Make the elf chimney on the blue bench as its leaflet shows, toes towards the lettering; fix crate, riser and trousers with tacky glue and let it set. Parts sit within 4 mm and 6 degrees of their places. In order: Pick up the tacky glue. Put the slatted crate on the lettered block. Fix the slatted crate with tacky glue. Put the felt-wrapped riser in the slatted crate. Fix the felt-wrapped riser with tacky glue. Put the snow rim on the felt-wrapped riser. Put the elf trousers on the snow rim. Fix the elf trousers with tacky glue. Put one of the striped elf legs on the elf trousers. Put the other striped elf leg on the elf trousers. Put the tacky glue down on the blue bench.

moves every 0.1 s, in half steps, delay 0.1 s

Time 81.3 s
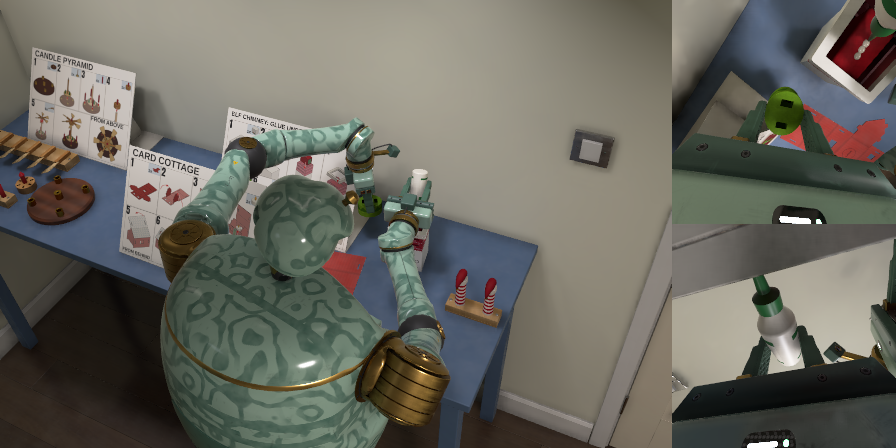C543 R538787590531494595405500531037e531782466 L510809593514599500504500400048e442738556

R499464497
R498462499
R500466500
R498476499
hold
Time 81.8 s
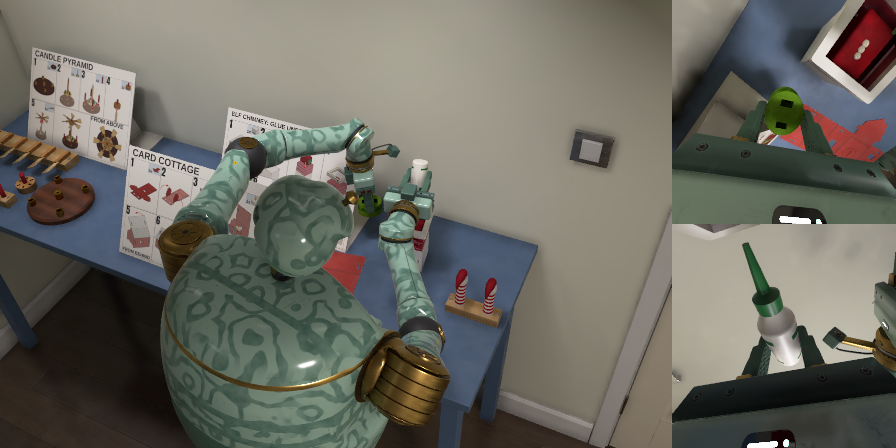C543 R538779590531494595405500531037e531783465 L510809593514599501504500400048e442738556

hold
hold
R513482480 L509472494500508500500
R530466457e536532463 L518442488500514500500
R550462430e556542443 L529418478500520500500
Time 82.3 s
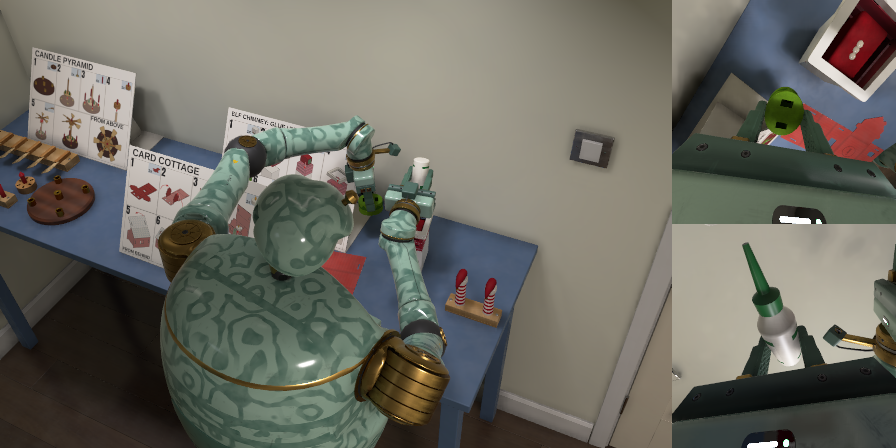C543 R540777587531494595405500531037e532784464 L511806593514599500500500400048e442737556

R558470414503500499500e567542429 L538416470500522500500
R562474407e572538422 L555438459500526500500
R562474404e572528422 L570466450500528500500
R564474405e570520421 L574494448500524500500
R564474405e568510420 L568508454500518500500
